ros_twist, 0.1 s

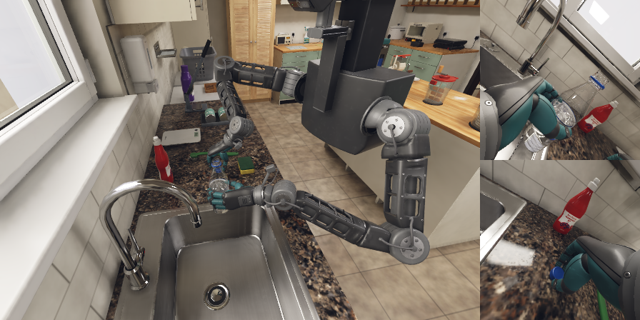R 457 -187 58, 0 0 -100, 83 -56 0, 23, tips 15 26 124, 22 66 126, 3 64 125, -13 59 122. L 528 13 134, 22 -94 -26, -97 -23 1, 56, tips 15 -11 124, 21 -82 125, 4 -82 125, -12 -82 122. Base. Camera 709 564 648, -35 -74 -57, -89 45 -3

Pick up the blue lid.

right_twist: {linear: {x: 0.000, y: 0.005, z: 0.138}, angular: {x: 0.00, y: 0.00, z: 0.37}}
right_gripper: {position: 0.009}
right_thumb: {thumb_x: 0.000, thumb_y: 0.000, thumb_z: 0.000}
right_index: {index_x: 0.000, index_y: 0.000, index_z: 0.000}
right_middle: {middle_x: 0.000, middle_y: 0.000, middle_z: 0.000}
right_ring: {ring_x: 0.000, ring_y: 0.000, ring_z: 0.000}
left_twist: {linear: {x: -0.144, y: -0.166, z: -0.005}, angular: {x: 0.01, y: 0.00, z: -0.40}}
left_gripper: {position: 0.042}
left_thumb: {thumb_x: 0.000, thumb_y: 0.000, thumb_z: 0.000}
left_index: {index_x: 0.000, index_y: 0.000, index_z: 0.000}
left_middle: {middle_x: 0.000, middle_y: 0.000, middle_z: 0.000}
left_ring: {ring_x: 0.000, ring_y: 0.000, ring_z: 0.000}
cmd_vel: {linear: {x: 0.000, y: 0.000}, angular: {z: 0.00}}
